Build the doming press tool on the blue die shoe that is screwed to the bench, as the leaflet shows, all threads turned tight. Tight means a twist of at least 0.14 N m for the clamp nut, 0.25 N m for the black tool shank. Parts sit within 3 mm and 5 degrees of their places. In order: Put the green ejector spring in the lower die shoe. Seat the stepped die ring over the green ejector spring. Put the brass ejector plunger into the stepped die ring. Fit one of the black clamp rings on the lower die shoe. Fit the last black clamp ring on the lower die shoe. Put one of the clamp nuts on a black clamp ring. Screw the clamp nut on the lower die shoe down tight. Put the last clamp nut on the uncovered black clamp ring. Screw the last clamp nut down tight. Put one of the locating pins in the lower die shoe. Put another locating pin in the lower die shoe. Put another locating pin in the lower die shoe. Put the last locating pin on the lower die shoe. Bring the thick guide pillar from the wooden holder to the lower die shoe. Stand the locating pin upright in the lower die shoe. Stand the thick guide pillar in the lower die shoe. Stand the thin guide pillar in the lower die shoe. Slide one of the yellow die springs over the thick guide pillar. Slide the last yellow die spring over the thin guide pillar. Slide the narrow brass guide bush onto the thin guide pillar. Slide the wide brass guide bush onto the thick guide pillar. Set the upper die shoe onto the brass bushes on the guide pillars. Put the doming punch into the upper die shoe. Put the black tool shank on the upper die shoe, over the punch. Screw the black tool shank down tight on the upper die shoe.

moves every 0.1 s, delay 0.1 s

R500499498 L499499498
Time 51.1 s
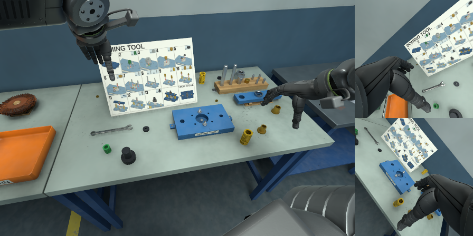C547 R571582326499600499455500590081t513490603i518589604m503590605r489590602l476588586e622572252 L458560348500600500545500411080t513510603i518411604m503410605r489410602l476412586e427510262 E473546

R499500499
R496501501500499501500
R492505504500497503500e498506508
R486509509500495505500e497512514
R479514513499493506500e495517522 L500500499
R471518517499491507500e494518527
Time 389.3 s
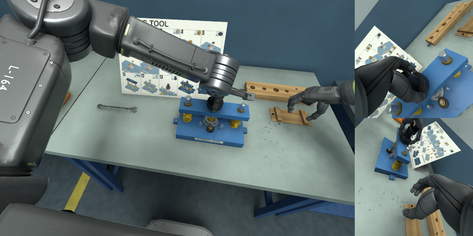C554 R600607326500600500427500569040t512513605i520565605m505566605r492534556l482533550e629550240 L535604338500600500462500408045t514492604i520435605m505434605r491466552l483467547e456533315 E509553

L498500499500569500500t499481498m500510498r500500498l500500498
L498499500500565499500
L498499501500563499500e486529505
L498499501500563498500r500499498l500499498
L499499501500566498500
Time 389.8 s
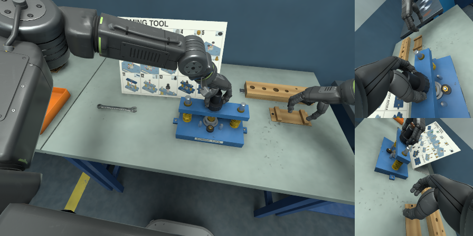C554 R600607326500600500427500569040t512513605i520565605m505566605r492534556l482533550e629550240 L534604337498600500403498475045t514492605i520435605m505434605r492467550l482467545e443537316 E509553

L499500501499569498500t497481497r500499498e526549506
L499499500498565498500
L499499499498545498500
L499499498499525498500t495481497r500499499l500499500
hold
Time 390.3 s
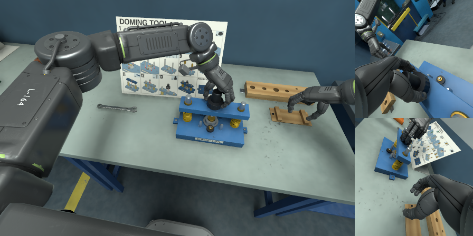C554 R600607326500600500427500569040t512513605i520565605m505566605r492534556l482533550e629550240 L534604338500600500415500553045t515492605i520434605m505434605r492465548l482466543e450554318 E509553

L499499499500503500500
hold
hold
L499499499500496500500t496484498i499508499m500508498r500499499
L499499499500490500500t498493500i500503500m500504500
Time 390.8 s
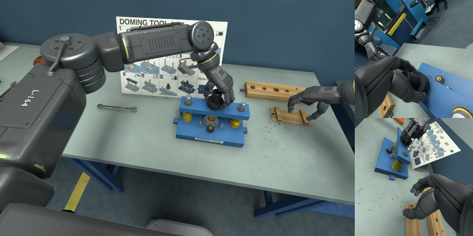C554 R600606326500600500427500569040t512513605i520565605m505566605r492534556l482533550e629550240 L535604338500600500418500557045t514492605i520434605m505434605r491465548l482465543e452555318 E509553

L499500499501471500500t500501500i500499500m500499500r500501500e478488499
L499500500501451501500r500501500
L498500499500439500500t501501500i499498500m500499500e472457495
L498499498500436499500t500502500i499499500m500498500
L498498497500439498500t500504500i500496500m500495500r500500501e505432488
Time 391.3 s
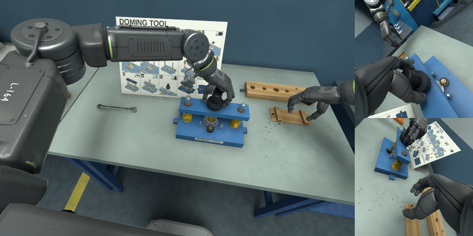C554 R600607326500600500427500569040t512513605i520565605m505566605r492534556l482533550e629550240 L535604338498600501400498508050t514494605i520431605m505432606r492465548l482465543e444548318 E509553

L498498496500443498500t499503500i500495500m500494500r500502502l500500502e513446489
L499498497500445498500t499500500r500501505l500502504e516466492
L499499498500441498500r500500504l501503504
L500498500501435499500r500500503l501501504e532489497
L500498500502429499500r500500503l501500503e546489495
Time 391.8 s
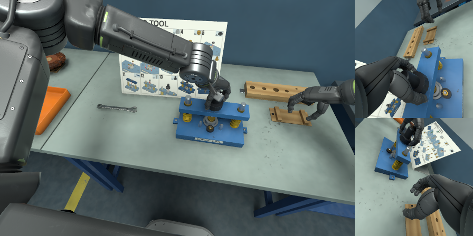C554 R600607326500600500427500569040t512513605i520565605m505566605r492534556l482533550e629550240 L534604337499600499425498434057t513496605i520426605m505426606r492466552l482467547e447529314 E509553

L500497500502426500500r500500503
L500498499503441500500
L499498499502463500500l500500501
Lr500500501
hold
